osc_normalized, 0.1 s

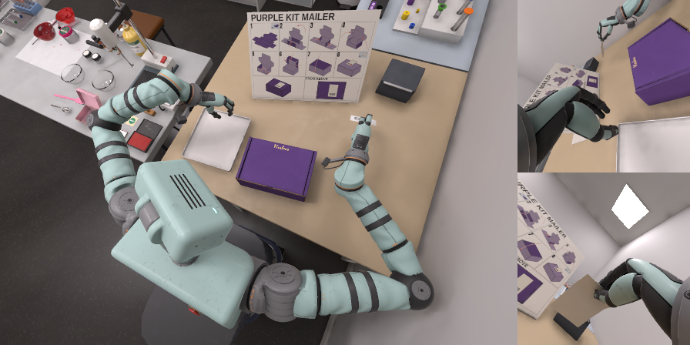R 661 -270 962, 85 4 -53, 53 3 85, 0, tips 12 36 103, 17 44 105, 4 45 104. L 527 150 964, 4 -6 -100, -64 77 -7, 24, tips 13 -21 105, 18 -58 105, 3 -58 106. Base. Camera 223 -221 1623, 24 25 -94, 43 -89 -13

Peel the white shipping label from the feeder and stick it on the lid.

[0.000, 0.000, 0.000, 0.000, 0.000, 0.000, 1.00, 0.000, 0.000, 0.000, 0.000, 0.000, 0.000, 0.000, 0.000, 0.000, 0.000, 0.000, 0.000, 0.000, 0.000, 0.000, 0.39, 0.000, 0.000, 0.000, 0.000, 0.000, 0.000, 0.000, 0.000, 0.000, 0.000, 0.000, 0.000]
